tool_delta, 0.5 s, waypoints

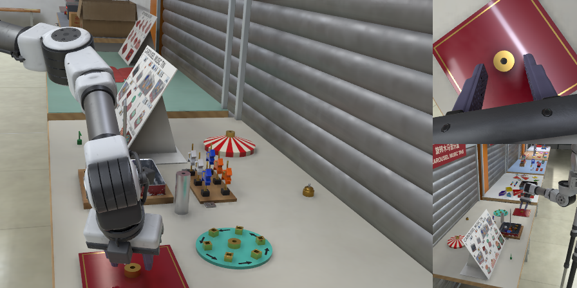R -109 465 759, 5 84 54, 100 0 -8, 46. Base. Camera 509, 2 31 95, 100 -7 0

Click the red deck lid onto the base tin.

R500498522500500500500 B500500500
